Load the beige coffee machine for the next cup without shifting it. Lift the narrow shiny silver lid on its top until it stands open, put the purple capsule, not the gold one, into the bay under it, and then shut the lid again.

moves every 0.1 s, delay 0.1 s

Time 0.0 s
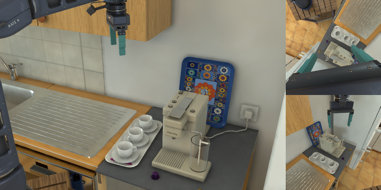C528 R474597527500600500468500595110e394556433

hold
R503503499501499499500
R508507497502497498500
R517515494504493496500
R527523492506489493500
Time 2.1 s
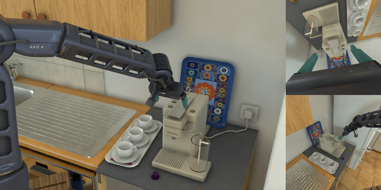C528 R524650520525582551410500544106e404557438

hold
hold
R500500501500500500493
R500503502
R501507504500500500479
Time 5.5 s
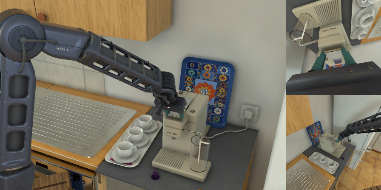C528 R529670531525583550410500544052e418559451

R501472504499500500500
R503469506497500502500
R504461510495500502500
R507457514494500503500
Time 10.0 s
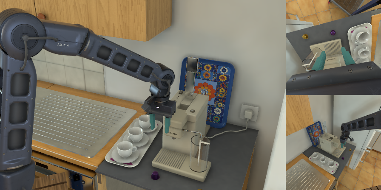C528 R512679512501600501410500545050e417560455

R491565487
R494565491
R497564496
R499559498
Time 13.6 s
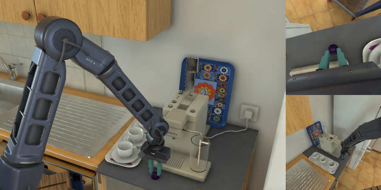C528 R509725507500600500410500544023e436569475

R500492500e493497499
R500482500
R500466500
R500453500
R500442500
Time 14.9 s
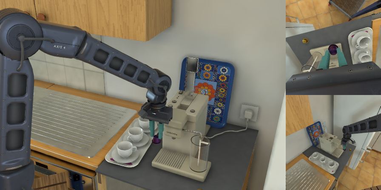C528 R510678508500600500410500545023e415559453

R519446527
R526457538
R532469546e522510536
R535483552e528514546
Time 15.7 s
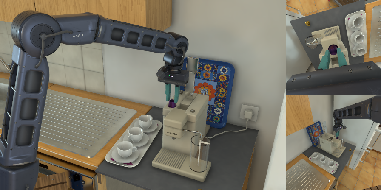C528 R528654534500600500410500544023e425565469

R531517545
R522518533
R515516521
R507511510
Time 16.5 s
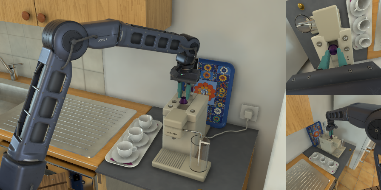C528 R540662552500600500410500544023e438574485

R500505500
R500511500
R500517500
R500520500
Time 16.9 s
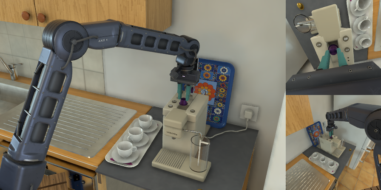C528 R540664552500600500410500544023e439574486

R500521501
R499517500
R500513500500500500505
R500507500
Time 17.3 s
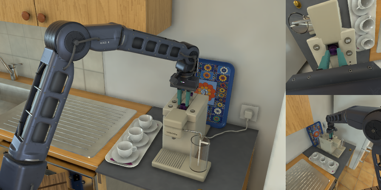C528 R540671552500600500410500544023e440575487

hold
hold
hold
hold
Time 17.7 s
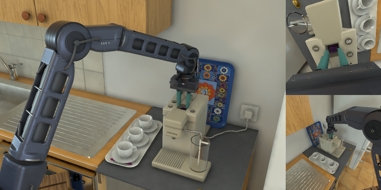C528 R540672552500600500410500544028e440576487

R500492500
R499482500
R499465500502500499500
R500451500504500498500e487490487
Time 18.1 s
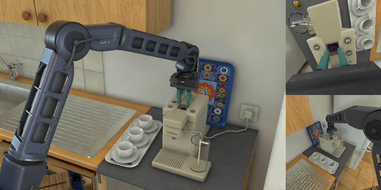C528 R540668552500600500410500544028e440575487

R501440501507500496500
R501435503509500496500
R503434504510500495500
R504433507510500495500
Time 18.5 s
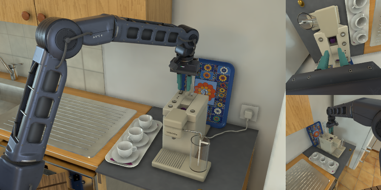C528 R540649553504600508410500544028e435571481

R506434513510500495500
R508436519510500495500
R513441527510500495500
R516448534510500495500
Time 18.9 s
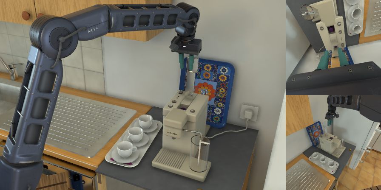C528 R543627558510598519410500544028e433569476

R521461544509500496500
R525476551508500497500
R525499553e528526537
R523519548503499499500
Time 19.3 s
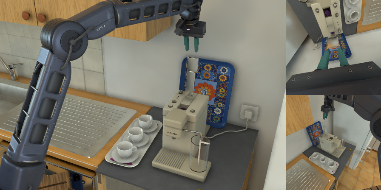C528 R550614572514595529410500545028e439573481

R514534530
R505537509501500499500
R493526486
R486514471500500500500
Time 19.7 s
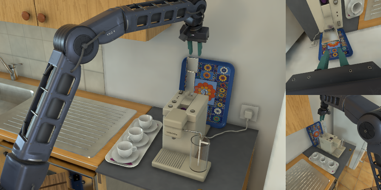C528 R554624581515594531410500544028e445579490

R480504460497500501500
R478502454495500503500
R476506451492500504500
R476510449491500504500
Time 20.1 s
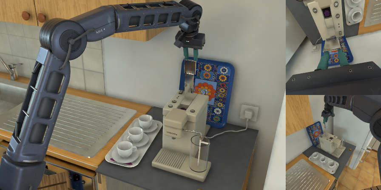C528 R548626568513595528410500544028e438572482

R476516449490500504500
R476522450490500504500
R477529453490500505500
R478535457490500505500
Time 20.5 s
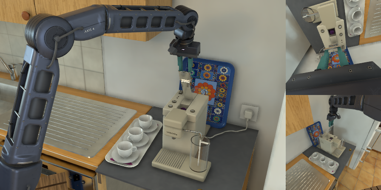C528 R540632551509598517410500544028e431567473

R480540461490500505500
R482544464490500505500
R485546470491500505500e497500501
R489546475492500504500e500501506
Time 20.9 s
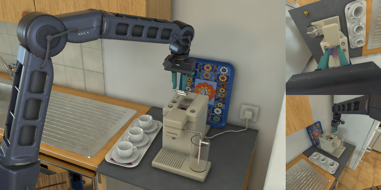C528 R533646538503600506410500544028e427565469

R492543482494500503500
R494538487
R495532491
R497527494
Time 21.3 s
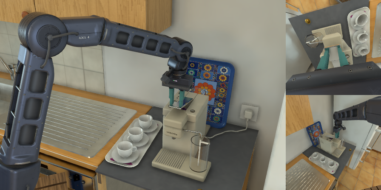C528 R530660532500600500410500544028e427565470

R498521496
R499517497
R499514498
R499513498
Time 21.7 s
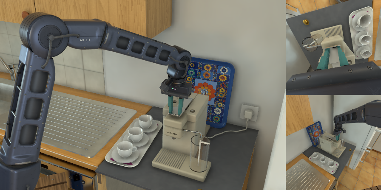C528 R529667531500600500410500544028e428566471

R499515498
R499517499
hold
hold
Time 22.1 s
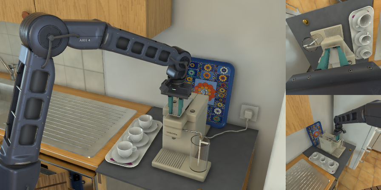C528 R529667531500600500410500544028e428566471

hold
R499518499
R499520499
hold
hold
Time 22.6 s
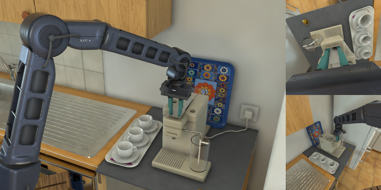C528 R529668531500600500410500544028e428566471

hold
R499509499
R499501498499500500510
R498486496
R497468493500500500540
R494450488500500500534
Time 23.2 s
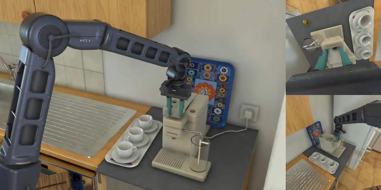C528 R529667530500600500410500544048e428566470

R492443483500500500540
R489446478500500500528
R488452476500500500517
R489465478
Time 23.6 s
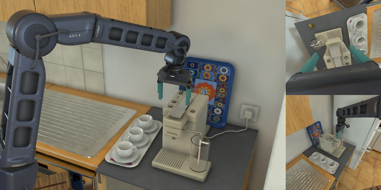C528 R526649524500600500410500544109e422562462

R492477484
R495488491
hold
hold
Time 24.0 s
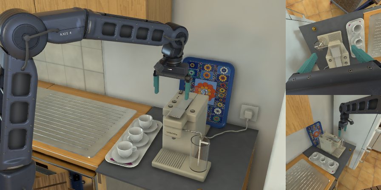C528 R523641519500600500410500544110e418560456

hold
hold
hold
hold
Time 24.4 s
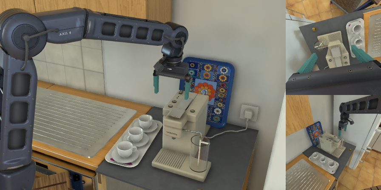C528 R523641519500600500410500544110e417560456

hold
hold
hold
hold
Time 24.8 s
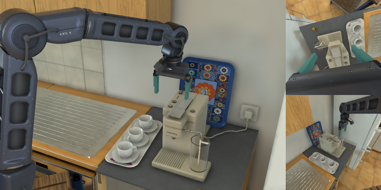C528 R523641519500600500410500544110e417560456

done
